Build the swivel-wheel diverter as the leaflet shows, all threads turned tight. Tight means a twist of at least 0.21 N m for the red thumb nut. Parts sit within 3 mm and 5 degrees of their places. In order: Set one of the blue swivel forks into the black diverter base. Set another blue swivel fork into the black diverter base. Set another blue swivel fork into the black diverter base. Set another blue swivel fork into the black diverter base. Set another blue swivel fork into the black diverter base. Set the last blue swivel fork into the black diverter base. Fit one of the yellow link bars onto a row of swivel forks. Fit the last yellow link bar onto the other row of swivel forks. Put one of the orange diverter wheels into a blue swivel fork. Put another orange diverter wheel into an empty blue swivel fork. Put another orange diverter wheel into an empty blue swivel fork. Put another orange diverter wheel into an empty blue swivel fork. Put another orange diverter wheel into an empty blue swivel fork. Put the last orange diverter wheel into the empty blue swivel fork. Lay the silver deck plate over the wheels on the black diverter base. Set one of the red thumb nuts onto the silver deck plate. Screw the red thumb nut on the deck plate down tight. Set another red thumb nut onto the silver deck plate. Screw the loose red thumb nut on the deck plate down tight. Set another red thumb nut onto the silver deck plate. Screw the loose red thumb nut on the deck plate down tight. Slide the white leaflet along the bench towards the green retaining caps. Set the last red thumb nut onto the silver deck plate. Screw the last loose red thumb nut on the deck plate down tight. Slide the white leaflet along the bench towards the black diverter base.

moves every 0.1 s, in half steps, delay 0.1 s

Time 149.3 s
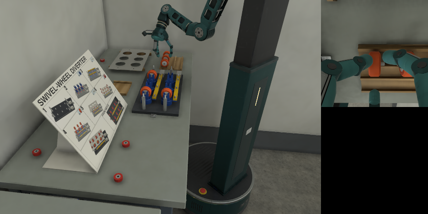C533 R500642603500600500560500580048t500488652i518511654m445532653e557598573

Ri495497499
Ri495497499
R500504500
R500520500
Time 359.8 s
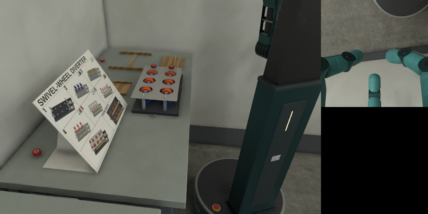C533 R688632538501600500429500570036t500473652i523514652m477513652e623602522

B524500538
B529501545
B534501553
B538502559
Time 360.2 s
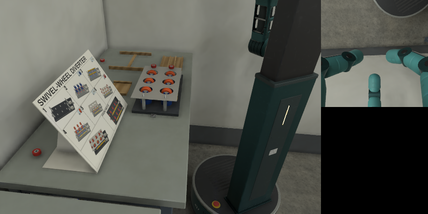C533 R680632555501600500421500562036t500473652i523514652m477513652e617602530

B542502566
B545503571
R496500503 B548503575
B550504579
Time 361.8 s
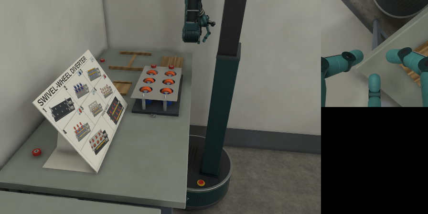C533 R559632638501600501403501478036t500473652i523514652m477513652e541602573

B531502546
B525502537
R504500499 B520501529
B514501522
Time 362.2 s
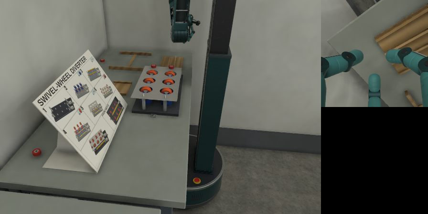C533 R537632639501600501406501465036t500473652i523514652m477513652e526602573

B509501514
hold
hold
R498500500 B500500500
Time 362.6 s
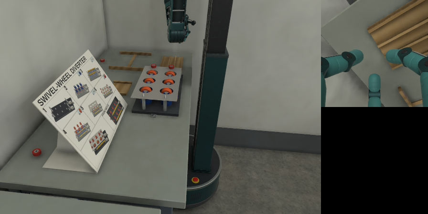C533 R532632639500600501407501462036t500473652i523514652m477513652e521602573

R475504496500494500500
R448508493500486500500
R419510488500478500500
R402512484500472500500
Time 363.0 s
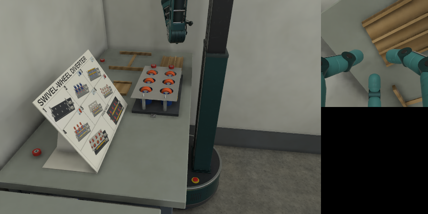C533 R525633639500600501410501456036t500473652i523514652m477513652e521603572

R393514482500466500500
R394516484498462500500
R398514485498462502500
R402514486500462502500
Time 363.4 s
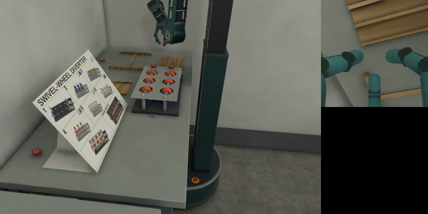C533 R503636635501600501424501435036t500473652i523514652m477513652e520603570

R404514486500462502500
R406512486498462502500
R411512487498462502500
R413512489500460502500
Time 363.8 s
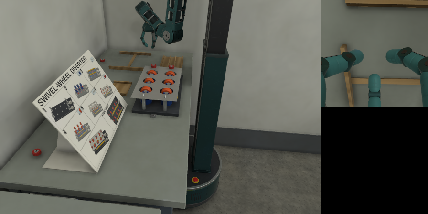C533 R483639632501600500444501417036t500473652i523514652m477513652e516602572

R412512487500460502500
R412512487500462502500
R412512487500462500500
R412512487498462500500
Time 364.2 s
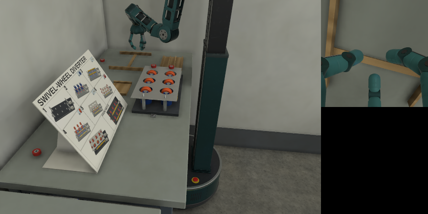C533 R464641630500600501470501404036t500473652i523514652m477513652e511602574

R409512487498462502500
R409512487500462502500
R406512486500462502500
R404512486500462502500
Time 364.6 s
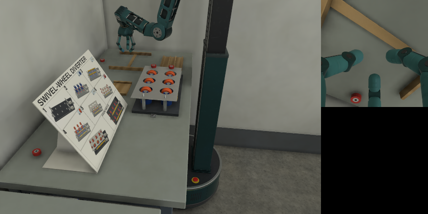C533 R445644627501600500498500400036t500473652i523514652m477513652e502600577

R398512485500462500500
R396514483500462500500
R396514483500466502500
R402514486498470502500
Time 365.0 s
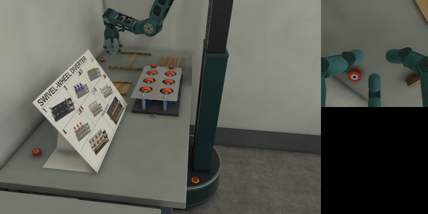C533 R424647623501600500526500403036t500473652i523514652m477513652e490595580

R421510489498478502500
R444506491500486502500
R471502495
R492500499500498502500
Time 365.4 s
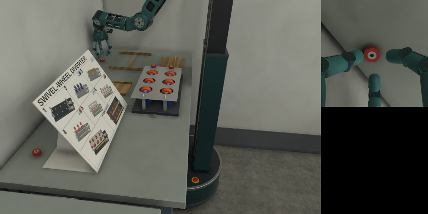C533 R408649621501600500539500408036t500473652i523514652m477513652e478588582

hold
hold
hold
R500526500
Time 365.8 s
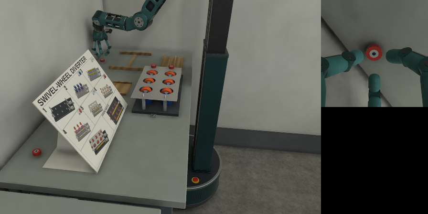C533 R408649621500600500540500408036t500473652i523514652m477513652e477588582

R500548500
R500550500
R498536500
R500520500
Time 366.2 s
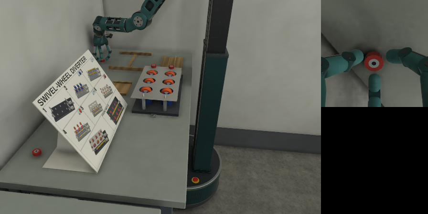C533 R408657621500600500540500408036t500473652i523514652m477513652e476587582

hold
hold
hold
Rt500504500i497498500m504498500
hold
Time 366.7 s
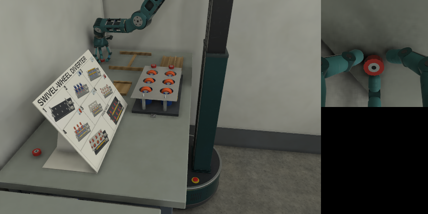C533 R408659621500600500540500408036t500473652i523514652m477513652e476587583

Rt500504500i496498500m504498500
Rt500504500i496498500m504498500
Rt500504500i496498500m504498500
Rt500499500i496498500m501500500
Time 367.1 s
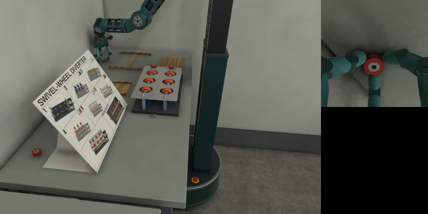C533 R408659621500600500540500408027t500478652i519511652m481511652e476587583

Rt500504498i495497498m506497497
Rt500510495i489494494m513493493
Rt500511495i488493493m514492492
hold
